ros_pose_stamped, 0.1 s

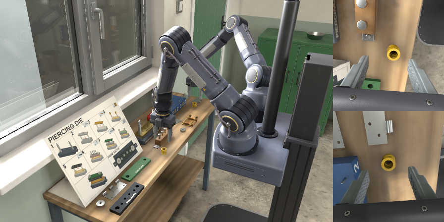R 468 -430 72, 0 0 -100, -100 1 0, 61. L 420 95 85, 0 0 -100, -100 1 0, 61. Base. Camera -135 1178 862, 39 -79 -46, -89 -45 1
right_pose: {position: {x: 0.4679, y: -0.4301, z: 0.0719}, orientation: {x: -0.702, y: 0.712, z: 0.000, w: 0.001}}
right_gripper: {position: 0.0608}
left_pose: {position: {x: 0.4202, y: 0.0955, z: 0.0849}, orientation: {x: -0.704, y: 0.710, z: -0.002, w: 0.001}}
left_gripper: {position: 0.0607}
base: {forward: 0.0000, left: 0.0000, turn_left: 0.000}

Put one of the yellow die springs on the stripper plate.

right_pose: {position: {x: 0.4681, y: -0.4302, z: 0.0717}, orientation: {x: -0.702, y: 0.712, z: -0.001, w: 0.000}}
left_pose: {position: {x: 0.4071, y: 0.1040, z: 0.0754}, orientation: {x: -0.704, y: 0.710, z: 0.001, w: 0.000}}
base: {forward: 0.0000, left: 0.0001, turn_left: 0.000}
